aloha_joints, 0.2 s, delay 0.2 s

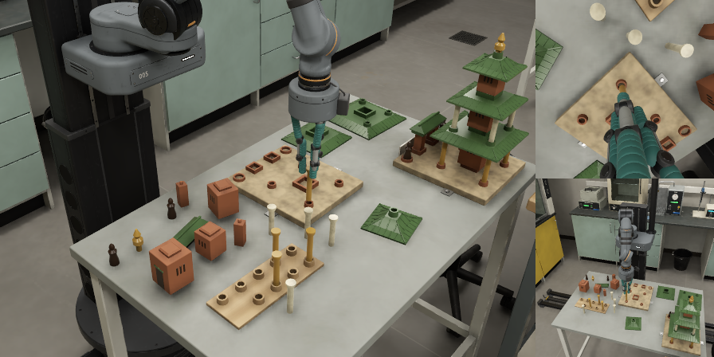R joints -8 -8 38 118 -7 27 8, 534 114 120, 0 0 -100, 2 -100 0, 17. Torso joints 832. Camera 1225 -765 856, -56 60 -57, 73 68 0
[-0.135, -0.145, 0.662, 2.063, -0.114, 0.478, 0.137, 0.14, 0.832]

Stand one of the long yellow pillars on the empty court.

[-0.147, -0.139, 0.695, 2.061, -0.134, 0.438, 0.182, 0.11, 0.832]
